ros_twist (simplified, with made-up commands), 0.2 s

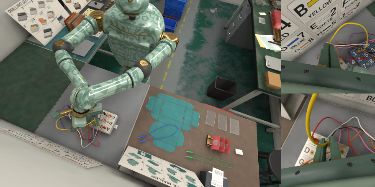R 669 11 111, 52 35 -78, 58 -82 2, 11. L 742 -25 253, 51 -25 -82, -70 -67 -23, 2. Base. Camera 761 273 875, -44 -11 -89, -36 93 6

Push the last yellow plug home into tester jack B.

right_twist: {linear: {x: -0.017, y: 0.007, z: -0.042}, angular: {x: -0.03, y: 0.03, z: -0.04}}
right_gripper: {position: 0.000}
left_twist: {linear: {x: 0.000, y: 0.000, z: 0.000}, angular: {x: 0.00, y: 0.00, z: 0.00}}
left_gripper: {position: 0.000}
cmd_vel: {linear: {x: 0.000, y: 0.000}, angular: {z: 0.00}}
